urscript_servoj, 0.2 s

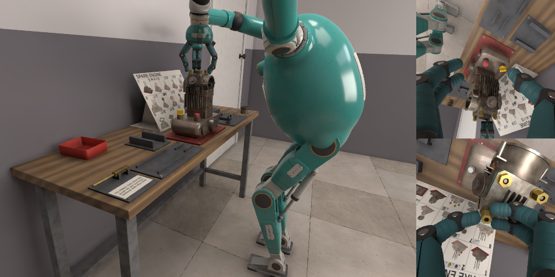R joints 126 29 -81 83 106 -88 -35, 461 77 976, 0 0 -100, -44 90 0, 11, tips 0 -15 130, 12 13 130, -12 14 131. L joints 94 125 -61 135 123 -72 -121, 327 326 1003, 11 -24 -97, 91 42 0, 63, tips 0 41 145, 12 -39 147, -12 -39 147. Torso joints 417. Base. Camera -89 1158 1063, 38 -86 -33, -91 -42 4
servoj([2.2023, 0.5087, -1.4129, 1.4551, 1.8531, -1.5302, -0.6155]) # right
rq_move(232) # right
set_thumb([0.000, -0.015, 0.130]) # right
set_index([0.012, 0.013, 0.130]) # right
set_middle([-0.012, 0.014, 0.131]) # right
servoj([1.6328, 2.1790, -1.0629, 2.3648, 2.1446, -1.2570, -2.1042]) # left
rq_move(128) # left
set_thumb([0.000, 0.041, 0.145]) # left
set_index([0.012, -0.039, 0.147]) # left
set_middle([-0.012, -0.039, 0.147]) # left
set_torso([0.417])
set_base([0.000, 0.000, 0.0000])

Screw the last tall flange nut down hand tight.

servoj([2.1637, 0.5056, -1.3617, 1.4514, 1.8111, -1.5701, -1.1364]) # right
rq_move(231) # right
set_thumb([0.000, -0.016, 0.129]) # right
set_index([0.012, 0.014, 0.130]) # right
servoj([1.6312, 2.1774, -1.0641, 2.3647, 2.1430, -1.2559, -2.1037]) # left
rq_move(127) # left
set_index([0.012, -0.040, 0.147]) # left
